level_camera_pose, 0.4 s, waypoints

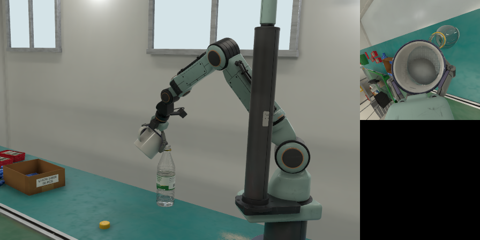R -87 271 1181, -31 84 45, 73 51 -45, 80. Camera 498, 1 16 99, 100 -3 0
R478568545469584545573551455080

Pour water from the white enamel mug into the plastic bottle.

R478567545462582542569556453048
